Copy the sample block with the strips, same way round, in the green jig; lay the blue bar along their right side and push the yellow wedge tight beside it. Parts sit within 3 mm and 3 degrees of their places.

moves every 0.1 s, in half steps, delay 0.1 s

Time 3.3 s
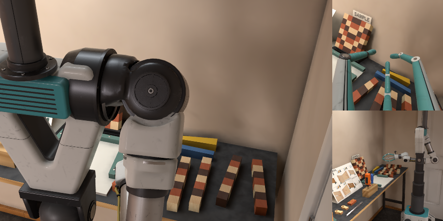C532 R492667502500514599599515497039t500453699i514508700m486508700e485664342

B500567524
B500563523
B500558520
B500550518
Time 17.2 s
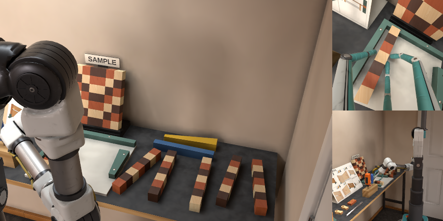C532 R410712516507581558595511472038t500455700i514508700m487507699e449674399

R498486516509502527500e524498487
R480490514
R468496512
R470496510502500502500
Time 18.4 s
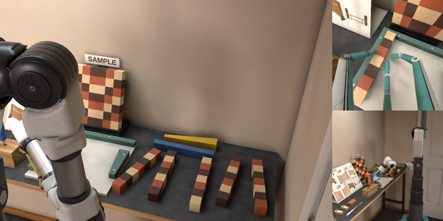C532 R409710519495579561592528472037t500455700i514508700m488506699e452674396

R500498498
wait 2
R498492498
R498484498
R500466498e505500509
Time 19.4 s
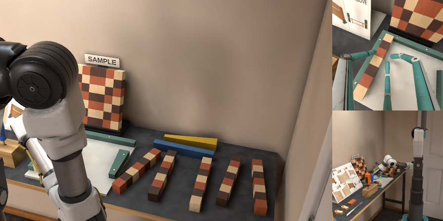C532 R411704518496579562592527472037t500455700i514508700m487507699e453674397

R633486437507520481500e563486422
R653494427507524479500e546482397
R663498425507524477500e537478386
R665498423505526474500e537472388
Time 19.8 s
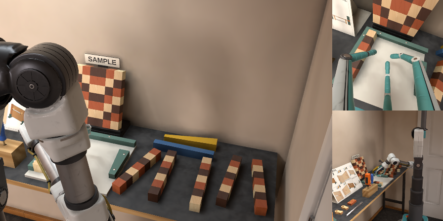C532 R430701510508577563591520464037t500455700i514508700m487507699e461672386

R667498423505524474500e542466393
R667498423504524472500e522464394
R665500425503524474500e520462398
R648504433503522476500e512464411
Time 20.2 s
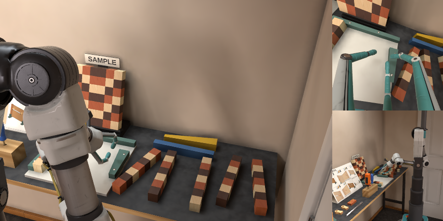C532 R457701498525573563588510453037t500455700i514508700m487507699e467668369

R624510444503518480500e490472426
R586518461502512484500e477482447
R550524474501508490500
R522520487
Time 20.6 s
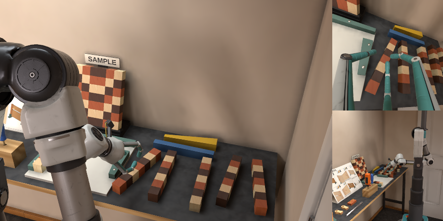C532 R479702488539569561583502445037t500455700i514508700m487507699e466663356

R507516495
R502510498
hold
hold
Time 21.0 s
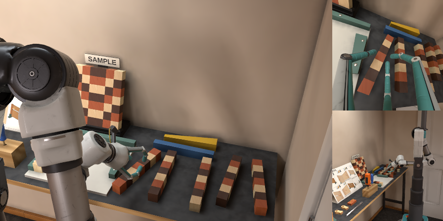C532 R482705487542568561582500443037t500455700i514508700m487507699e464662354

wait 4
R498498502
hold
hold
hold
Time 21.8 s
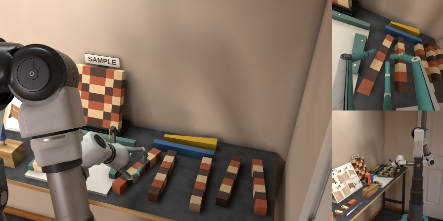C532 R483705487542568561582500443037t500455700i514508700m487507699e464662354

R498504502
R497514504
R501532508
R502548512e481508508
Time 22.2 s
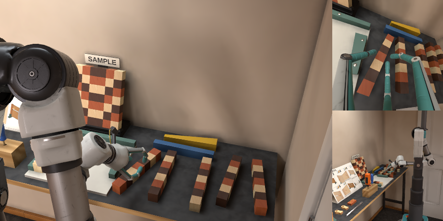C532 R483707487542568560582500443037t500455700i514508700m487507699e463662354

R504554513e465510507
R503550510e465510507
R501534506
hold
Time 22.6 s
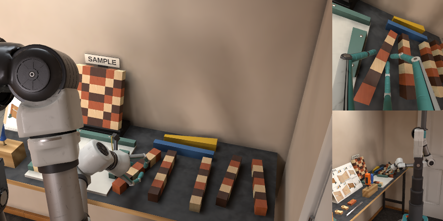C532 R483715489542568560582500443037t500455700i514508700m487507699e459664356

R500506502
hold
hold
hold
Rt500516500
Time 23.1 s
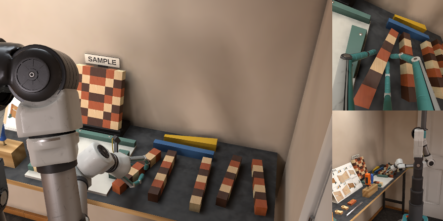C532 R484716489542568561582500443037t500455700i514508700m487507699e458664356

hold
Rt500515499
Rt500518497i500498499m499499500
Rt500520496i500496499m499497500
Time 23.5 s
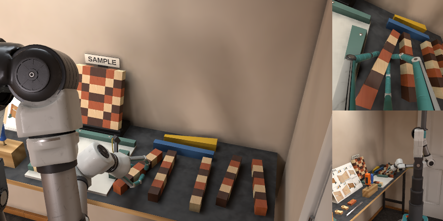C532 R484716490542568561582500443031t500467701i513510700m487510700e458664356

Rt500521495i499493498m499493500
Rt500521494i499487498m499488499
Rt500521494i498483497m499483498
Ri497481496m501482497
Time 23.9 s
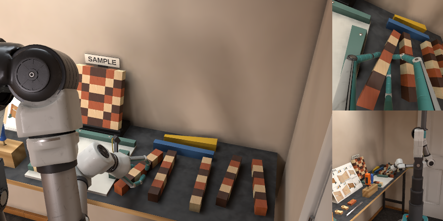C532 R484716490542568560582500443031t500471700i514512700m486512700e458664356

hold
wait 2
R498494500
R498484500
R498462500
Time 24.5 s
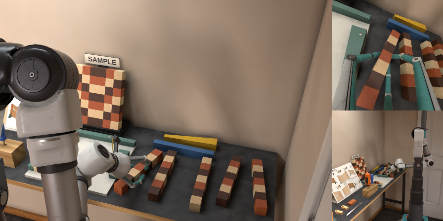C532 R484716489542568560582500443030t500469700i514510700m486510700e458664356

R496440501
R483422504500498500500e509500507
R460418509500494500500e504504515
R420430522500490500500e488512527
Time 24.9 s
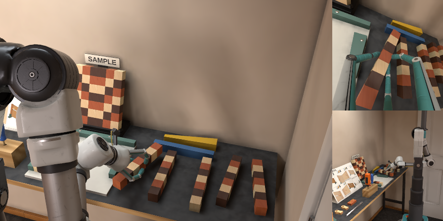C532 R483708490541568561582500443030t500469700i513510699m486510700e458664356

R383452533500484500500e467520536
R347472542500480500500e450524546
R328484548500476500500e439524550
R320492551500474500500e436522554
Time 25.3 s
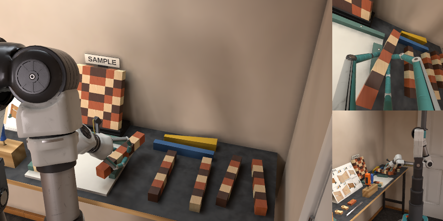C532 R465701495536568564587500450030t500469700i513510699m486510700e454667361

R318496553500472500500e434520556
R322498551500474500500e436516558
R330498548500474500500e438514556
R358502540502478500500e450510546
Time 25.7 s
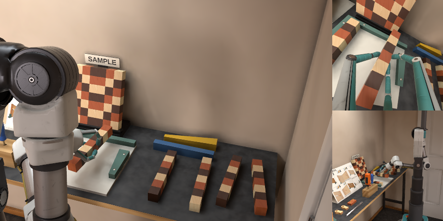C532 R440700503529568567592499461030t500469700i513510699m486510700e443670370

R393506530502484500500e465506534
R435510516
R467510508500494502500
R488508500
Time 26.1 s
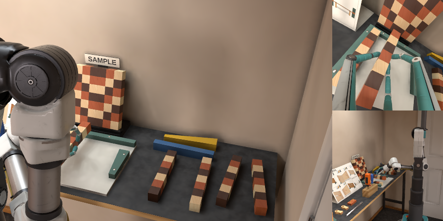C532 R420702509522568570595499470030t500469700i513510699m486510700e436672377

R496504499
hold
hold
hold
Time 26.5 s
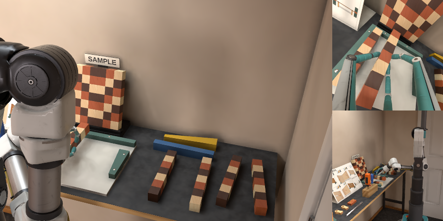C532 R419703509521568570596500472030t500469700i513510699m486510700e436672377

R498504498
R498510498
R496528497
R498544498500498500500
R498552502
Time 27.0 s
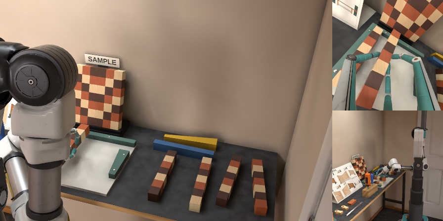C532 R419705509521568570596500472030t500469700i513510699m486510700e436671377

R499550504e516502500
R501536508e513502506
R501520508e511502508
R501508506
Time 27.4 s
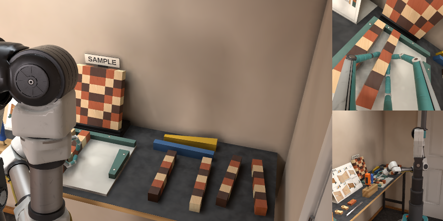C532 R420713510520568570596500472030t500469700i513510699m486510700e438672376

hold
hold
hold
Rt500484500i500496500m500496499
Rt500483500i500494500m500495499
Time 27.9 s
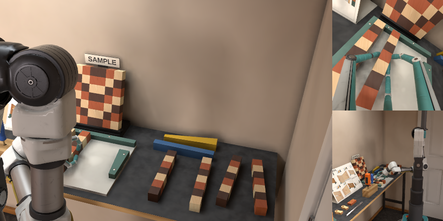C532 R420713511520568570596500472030t500468700i513510699m487510700e439672377

Rt500482500i500494500m500494499
Rt500490499i499499500m500499500
R496498499t500501500i499502501m500502501
Rt500508500i499504500m500504501
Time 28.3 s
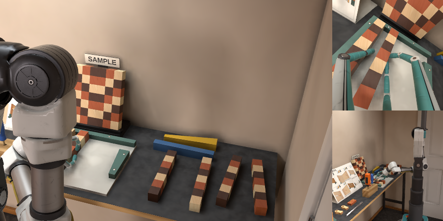C532 R420714511520568570596500472040t500449699i513504699m486504699e439672377

Rt500510501i500503500
Rt500504500
Rt500499500
hold
hold
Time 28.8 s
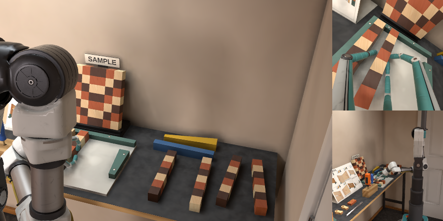C532 R420714511520568570596500472037t500456700i513508700m487508700e439672377

hold
R502494502503500506500
R505488505506502515500
R511480511509502527500
R512472514511502536500
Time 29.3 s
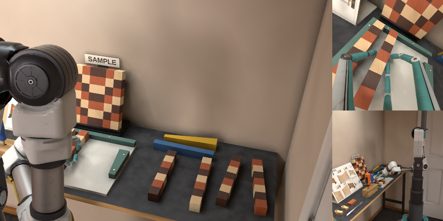C532 R420713512518568571596505472037t500456700i513508700m487508700e439672377

R506476515510502534500
R494482513507500523500e516502500
R476490515e496504512
R459494517e481504520
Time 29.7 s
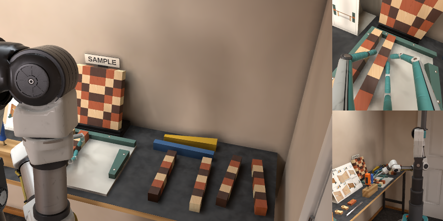C532 R420710514507566574594521472037t500456700i513508700m486509700e442671375

R458496515m501498500e475502519
R466498512m501496499
Rm501495499
R492498503m501495499
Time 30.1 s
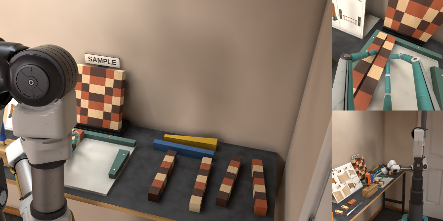C532 R415709516506566575593522472037t500456700i513508700m487508700e439672378

R508498497m501497499
R521498493m501499499
R523498491m501501500
Rm500503501
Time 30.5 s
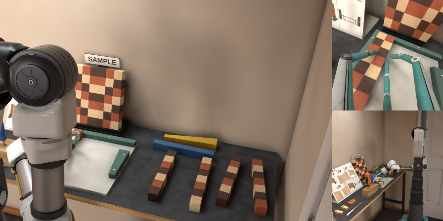C532 R416709516506566575593522472036t500456700i513508700m488505699e439672378

hold
hold
Rm499500500
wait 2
R498492498
R498484498
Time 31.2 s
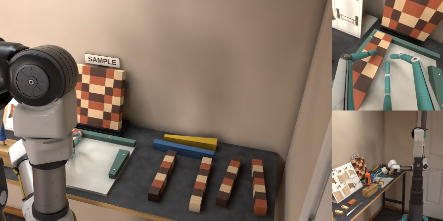C532 R418709516506566575593522472037t500456700i513508700m487507700e441672377

R500466498e503502504
R506452497e507502505
R534450490500502498500e524500499
R567458483e544496486
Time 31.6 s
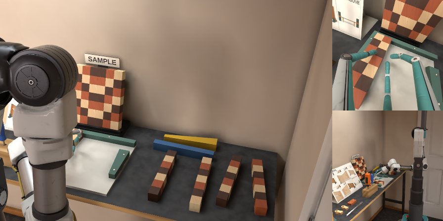C532 R418706516506566575593522472037t500456700i513508700m487507700e441672377

R611472470499502494500e575490468
R644484461499504494500e599484453
R667492455499504492500e616474443
R678496453501504492500e625464436
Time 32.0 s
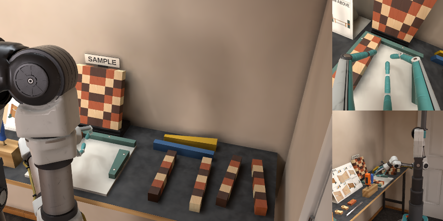C532 R432701512509566574594520471037t500456700i513508700m487507700e450671373

R682496451501504490500e626454434
R684496452499504490500e624444434
R682496451499504490500e619436437
R682496453499504490500e615428438
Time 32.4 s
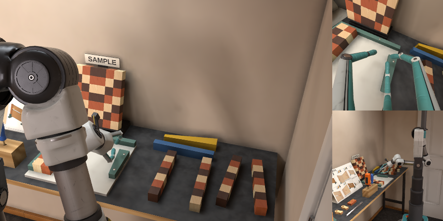C532 R457701505512566574594517470037t500456700i513508700m487507700e469665363

R682496453499504490500e609422440
R682496453499504490500e600418443
R682496451499504490500e592414448
R682496451499506490500e585412453
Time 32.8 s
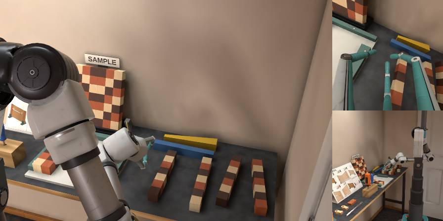C532 R490701497517566574594512468037t500456700i513508700m487507700e487653353

R682496451499506490500e578412460
R684496454499506490500e571416467
R684496454e566418474
R684496454499504490500e563420482
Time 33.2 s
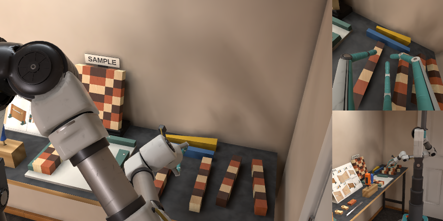C532 R518701489522565573594507465037t500456700i513508700m487507700e499640346

R682496453499504490500e560422490
R675498455499504490500e557428499
R655502460499504492500e548444506
R623508468499504494500e537462511
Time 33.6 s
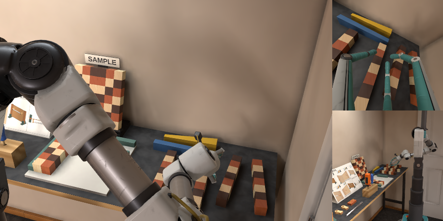C532 R547701481526564572593503464037t500456700i513508700m487507700e509627344

R580516478e521486513
R542520489501502496500e508502513
R517520494
R504516499
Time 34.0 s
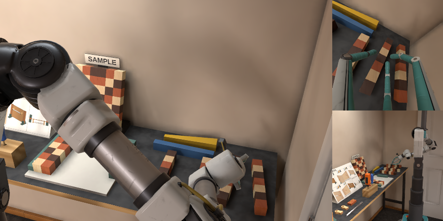C532 R563702477528564572593501463037t500456700i513508700m487507700e513623345

hold
hold
hold
hold
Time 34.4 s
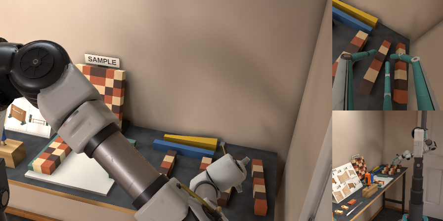C532 R564705477529563572593500463037t500456700i513508700m487507700e512624346

R496504501
R497512504
R497532508
R498548512
R500556514
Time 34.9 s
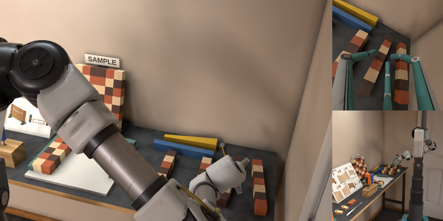C532 R564707477529563572593500463037t500456700i513508700m487507700e512626346

R502554514
R501538510
R499522506
R500508502
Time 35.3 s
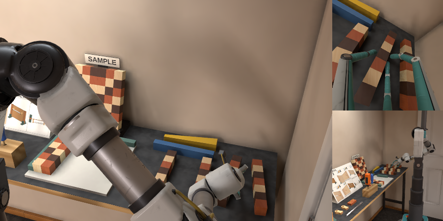C532 R565716479529563572593500463037t500456700i513508700m487507700e510632350

hold
hold
hold
Rt500515500
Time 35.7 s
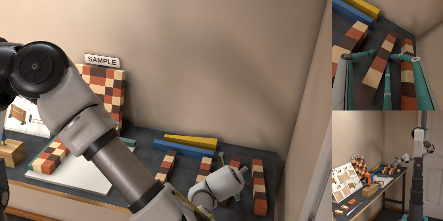C532 R565717479529563572593500463037t500456700i513508700m487507700e509633351

Rt500516500
Rt500516499
Rt500518498i501498500
Rt500520496i501495499m501496499
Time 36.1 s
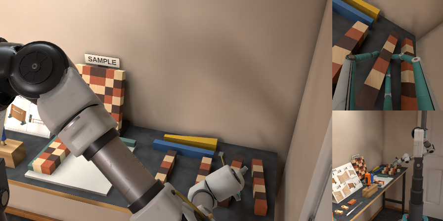C532 R565717479529563572593500463031t500467701i513511700m486510700e510633351

Rt500522495i501492499m501493499
Ri500487497m501487498
Rt500520495i499482497m501482498
Ri497481496m503481497
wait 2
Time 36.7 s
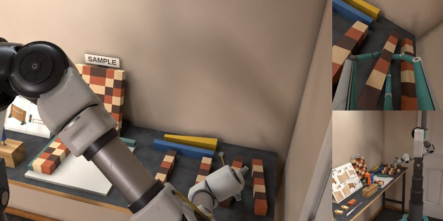C532 R565717479529563572593500463030t500470701i514511700m487511700e510633351

hold
R496492499
R496482499
R498460500
R496438501
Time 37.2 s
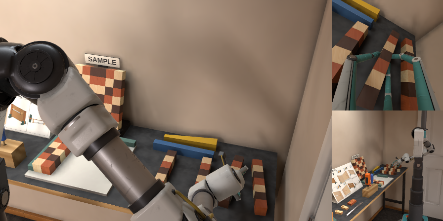C532 R565717479529564572593500463030t500469701i514510700m487510700e510633351

R483422504
R461416507e517458478
R417428515e497484477
R376448522500498500500
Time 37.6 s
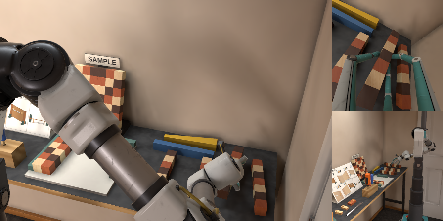C532 R563707480529564572593500463030t500469701i513510700m487510700e512627348

R341470529
R322482533500496500500e434568493
R314490536e429576503
R310494535502494500500e426576510
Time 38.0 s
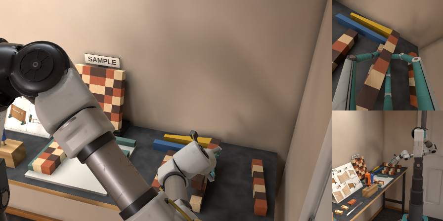C532 R539701484528564572593500463030t500469701i513510700m487510700e505633345

R310496535e421580518
R308496535502494500500e416580525
R307494537e411580533
R307494537500494500500e406578538
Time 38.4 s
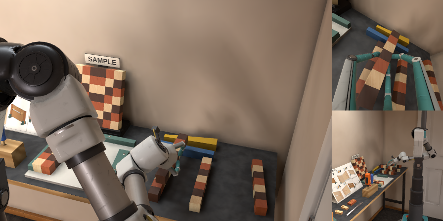C532 R510700490527563572594499465030t500469701i513510700m487510700e492646347

R309496537e399576543
R310496535500494502500e393570546
R310496535e387564548
R308496535e381556549
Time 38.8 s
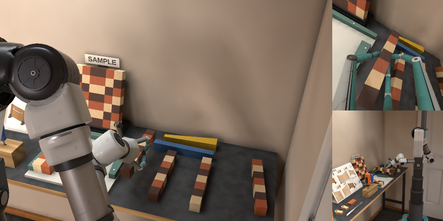C532 R480700496526564573595499467030t500469701i513510700m487510700e476658354

R308496535502496500500e378548551
R308496535502494500500e376540550
R314496536e380532551
R326496534500494502500e389522548
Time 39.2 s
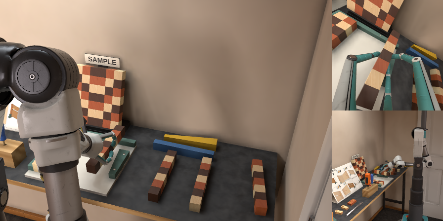C532 R451700502524563573595499469030t500469701i513510700m487510700e456667362

R359500526e414514539
R399506517500496502500
R442510509
R473512503
